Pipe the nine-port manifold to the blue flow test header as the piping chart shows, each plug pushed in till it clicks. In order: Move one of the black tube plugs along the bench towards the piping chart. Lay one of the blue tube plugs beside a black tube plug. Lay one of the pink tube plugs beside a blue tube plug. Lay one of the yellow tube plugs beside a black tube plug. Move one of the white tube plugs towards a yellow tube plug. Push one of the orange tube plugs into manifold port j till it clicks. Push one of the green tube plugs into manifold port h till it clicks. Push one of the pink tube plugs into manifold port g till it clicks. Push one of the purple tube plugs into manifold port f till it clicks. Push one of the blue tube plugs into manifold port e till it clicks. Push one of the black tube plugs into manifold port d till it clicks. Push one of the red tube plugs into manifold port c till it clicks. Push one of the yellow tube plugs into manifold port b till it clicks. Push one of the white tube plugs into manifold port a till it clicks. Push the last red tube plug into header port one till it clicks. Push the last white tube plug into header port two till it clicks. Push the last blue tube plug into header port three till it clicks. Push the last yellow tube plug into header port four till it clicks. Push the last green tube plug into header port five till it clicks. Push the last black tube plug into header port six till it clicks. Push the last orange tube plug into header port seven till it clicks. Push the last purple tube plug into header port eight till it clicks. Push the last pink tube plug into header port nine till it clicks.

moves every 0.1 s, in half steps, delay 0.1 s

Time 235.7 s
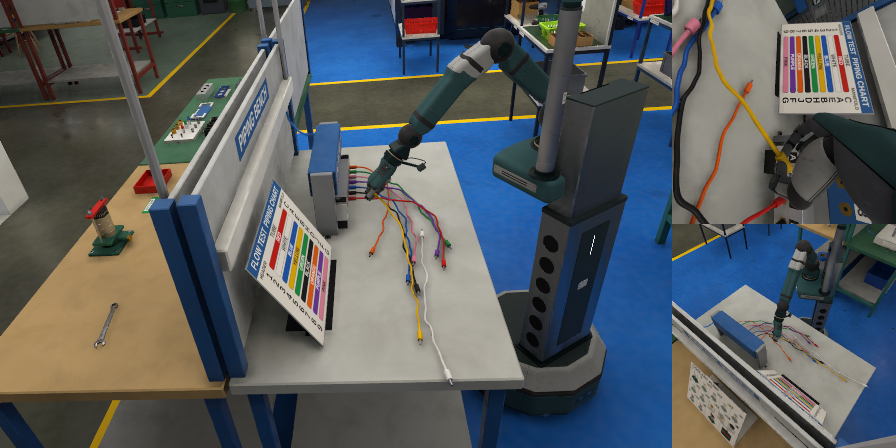C534 R511712607474589538430511429002t518534606i520558607m507545562e608602622

R500504496521476485500t502509495i500492496m500500501
R500504498519476485500
R500502498519474485500
R500502498519474487500
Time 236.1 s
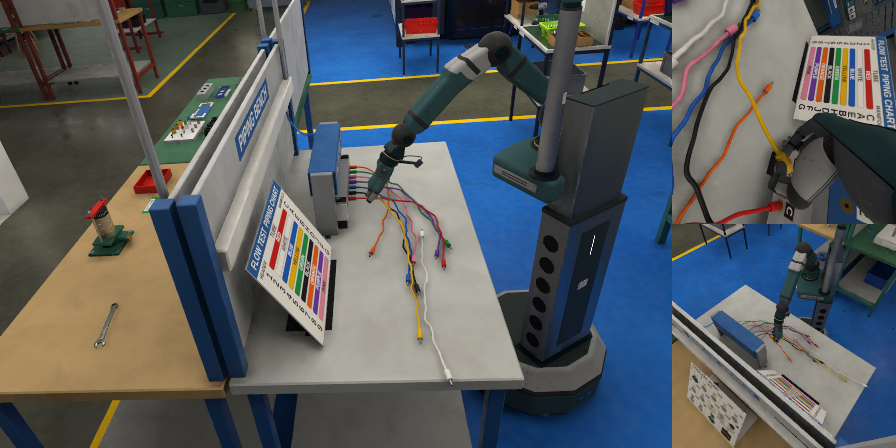C534 R512712606475585546447528420002t519534606i519558607m507545562e606605621

R500502498517474487500
R500502498517474485500
R500502498517472485500
R500504498515472485500
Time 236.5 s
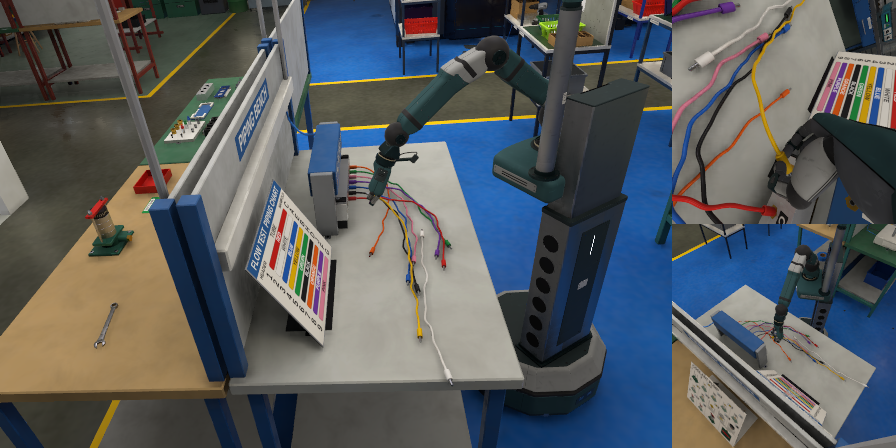C534 R511713606474581552466543416002t519534606i518558607m507545563e603608620

R500502498515472485500
R500502500513472485500
R500504500513472487500
R494514500511472487500
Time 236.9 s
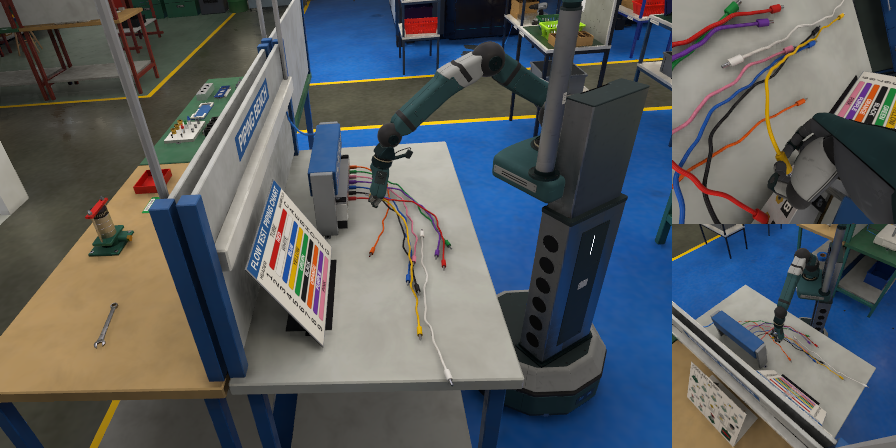C534 R511713606471579554489554416002t519534606i518557607m507545563e600611619

R490524499511472485500
R480542501509480489500
R474554500505488492500
R476550500t500511494
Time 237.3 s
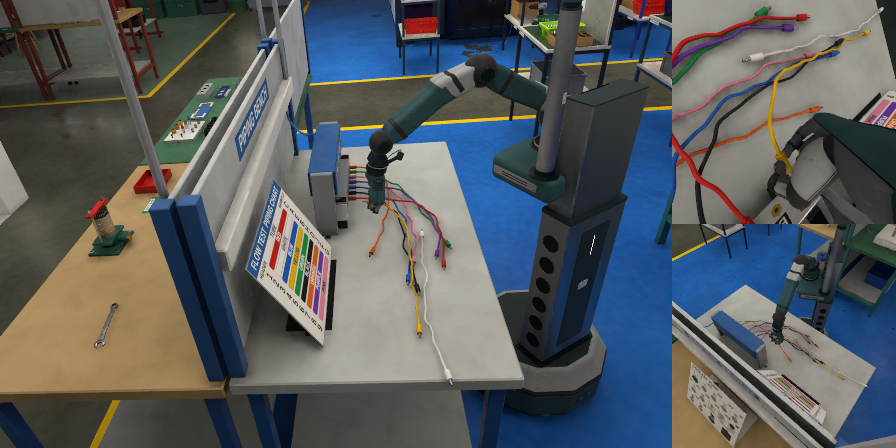C534 R507721606470578555506559419002t519534606i518557607m507545563e594621617

R482538501t500510495
R490518501
hold
hold
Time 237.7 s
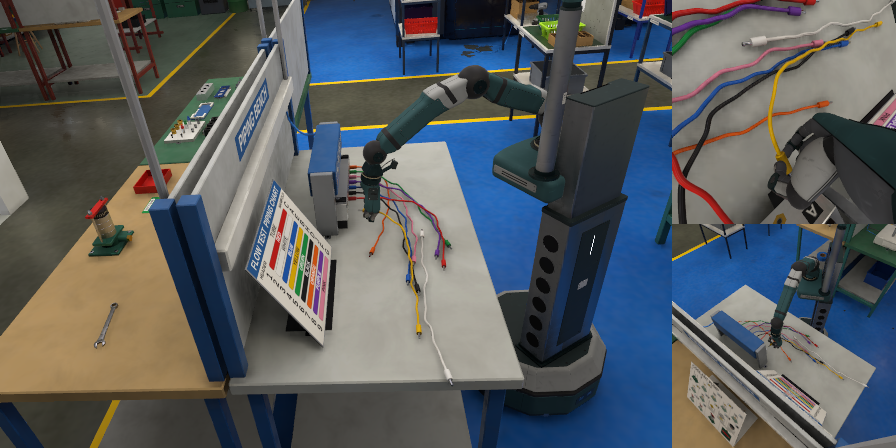C534 R505726606470578555507559420002t519534606i518558607m507545563e591626617

R502500500
R502500500500498500500
hold
hold
hold
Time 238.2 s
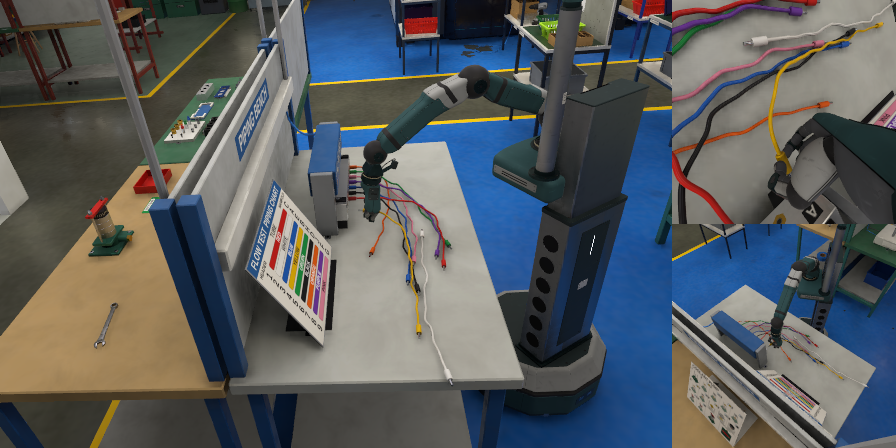C534 R505726606470578555507559420002t519534606i518558607m507545563e591625617

hold
hold
hold
R493500520502494498500
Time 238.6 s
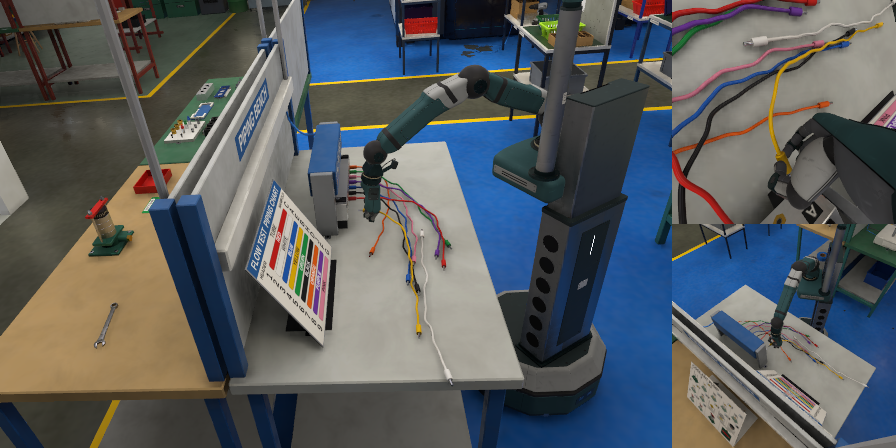C534 R505726606470578555507559420002t519534606i518558607m507545563e591625617

R485502541504490496500
R478502555504486494500
R477502553505486492500
R476500534
